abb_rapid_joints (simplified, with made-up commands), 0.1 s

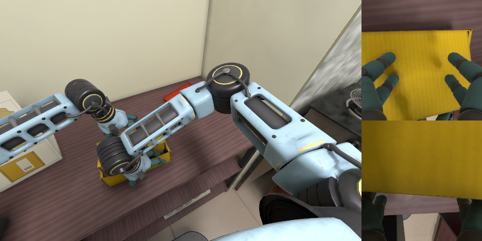R joints 91 11 -109 106 -104 87 -7, 391 -22 54, 20 -24 -95, 23 -93 28, 110, tips 19 -64 132, 19 63 131, -19 63 131, -19 -63 131. L joints 83 23 -85 90 -98 77 -25, 516 1 131, 14 -23 -96, -3 -97 23, 71, tips 19 44 131, 19 -44 131, -19 -43 131, -19 44 131. Torso joints 675. Base. Camera 126 -33 574, 61 -29 -74, -42 -91 0
T_ROB_R: MoveAbsJ [91.5,10.6,-108.7,106.1,-104.3,87.0,-7.0], v10, fine, tool0;
T_ROB_R: g_MoveTo 110.1;
T_ROB_R: Set_thumb [18.8,-63.6,131.6];
T_ROB_R: Set_index [18.6,62.7,131.0];
T_ROB_R: Set_middle [-18.6,63.2,131.5];
T_ROB_R: Set_ring [-18.6,-63.3,131.2];
T_ROB_L: MoveAbsJ [83.4,23.2,-85.0,89.5,-98.2,76.5,-24.6], v10, fine, tool0;
T_ROB_L: g_MoveTo 71.3;
T_ROB_L: Set_thumb [18.8,43.7,131.0];
T_ROB_L: Set_index [18.6,-43.8,130.8];
T_ROB_L: Set_middle [-18.6,-43.4,130.7];
T_ROB_L: Set_ring [-18.6,44.2,131.1];
Set_torso [675.1];
Set_base [0.0,0.0,0.0];

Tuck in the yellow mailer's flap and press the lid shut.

T_ROB_R: MoveAbsJ [92.5,10.8,-107.7,107.3,-103.2,88.3,-5.5], v50, fine, tool0;
T_ROB_R: g_MoveTo 111.7;
T_ROB_R: Set_thumb [18.8,-63.5,131.6];
T_ROB_R: Set_index [18.6,67.3,129.4];
T_ROB_R: Set_middle [-18.6,62.4,131.5];
T_ROB_R: Set_ring [-18.6,-62.8,131.2];
T_ROB_L: MoveAbsJ [83.0,23.5,-85.1,89.7,-98.3,76.0,-24.2], v20, fine, tool0;
T_ROB_L: g_MoveTo 71.6;
T_ROB_L: Set_thumb [18.8,43.8,131.0];
T_ROB_L: Set_index [18.6,-44.1,130.8];
T_ROB_L: Set_middle [-18.6,-45.2,131.6];
T_ROB_L: Set_ring [-18.6,44.6,131.1];
Set_base [0.0,0.1,0.0];
